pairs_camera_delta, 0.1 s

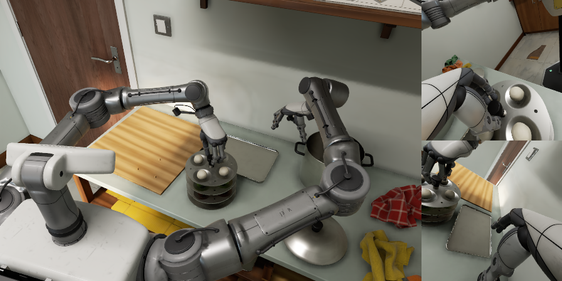R 279 -27 1151, 1 77 64, -68 -46 56, 104, tips 9 -10 133, 25 113 135, 7 113 135, -11 44 71. L 2 56 1134, -1 77 64, -59 -52 61, 32, tips 15 -26 134, 26 -74 135, 7 -74 136, -11 -47 61. Base. Camera 1768, -1 -77 -64

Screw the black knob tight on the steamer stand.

R: position x=+0 y=+0 z=+0 thumb thumb_x=+0 thumb_y=+1 thumb_z=+0 index index_x=+0 index_y=+0 index_z=+0 middle middle_x=+0 middle_y=+0 middle_z=+0 ring ring_x=+0 ring_y=+0 ring_z=+0 | L: position x=-1 y=+0 z=+0 rotation rx=-0.2 ry=-20.0 rz=-17.3 grip=+5 thumb thumb_x=-1 thumb_y=+2 thumb_z=+0 index index_x=-1 index_y=-3 index_z=+0 middle middle_x=+0 middle_y=-3 middle_z=+0 ring ring_x=+0 ring_y=+2 ring_z=+6 | base forward=+0 left=+0 turn_left=+0.0
